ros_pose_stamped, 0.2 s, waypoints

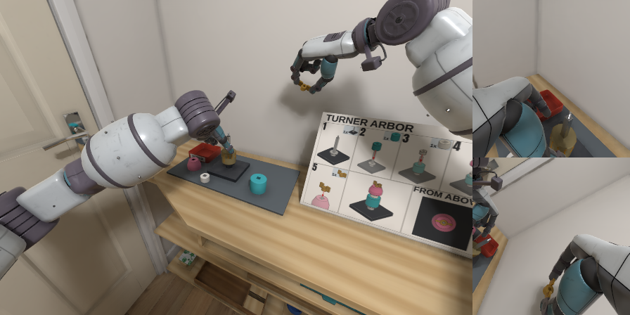R 884 -98 347, 60 9 -79, 38 84 39, 20, tips 21 30 153, 23 85 154, 9 56 78. L 847 162 137, 45 -38 -81, -63 -77 1, 47, tips 21 -12 153, 22 -103 155, 9 -54 93. Base. Head 9 30. Camera 266 14 433, 85 14 -50, 16 -99 0
right_pose: {position: {x: 0.8836, y: -0.0983, z: 0.3466}, orientation: {x: 0.253, y: 0.912, z: 0.131, w: 0.295}}
right_gripper: {position: 0.0200}
right_thumb: {thumb_x: 0.0213, thumb_y: 0.0301, thumb_z: 0.1531}
right_index: {index_x: 0.0227, index_y: 0.0850, index_z: 0.1544}
right_middle: {middle_x: 0.0087, middle_y: 0.0560, middle_z: 0.0784}
left_pose: {position: {x: 0.8473, y: 0.1621, z: 0.1373}, orientation: {x: 0.896, y: -0.319, z: 0.290, w: 0.107}}
left_gripper: {position: 0.0469}
left_thumb: {thumb_x: 0.0212, thumb_y: -0.0116, thumb_z: 0.1533}
left_index: {index_x: 0.0216, index_y: -0.1035, index_z: 0.1551}
left_middle: {middle_x: 0.0088, middle_y: -0.0543, middle_z: 0.0926}
base: {forward: 0.0000, left: 0.0000, turn_left: 0.000}
head: {pan: 0.159, tilt: 0.529}

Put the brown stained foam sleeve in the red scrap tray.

right_pose: {position: {x: 0.8846, y: -0.0982, z: 0.3460}, orientation: {x: 0.253, y: 0.912, z: 0.132, w: 0.295}}
right_gripper: {position: 0.0051}
right_thumb: {thumb_x: 0.0223, thumb_y: 0.0439, thumb_z: 0.1502}
right_index: {index_x: 0.0248, index_y: 0.0715, index_z: 0.1514}
right_middle: {middle_x: 0.0087, middle_y: 0.0560, middle_z: 0.0783}
left_pose: {position: {x: 0.8661, y: 0.1529, z: 0.1103}, orientation: {x: 0.895, y: -0.319, z: 0.292, w: 0.107}}
left_gripper: {position: 0.0449}
left_thumb: {thumb_x: 0.0212, thumb_y: -0.0146, thumb_z: 0.1533}
left_index: {index_x: 0.0216, index_y: -0.1037, index_z: 0.1551}
left_middle: {middle_x: 0.0088, middle_y: -0.0543, middle_z: 0.0927}
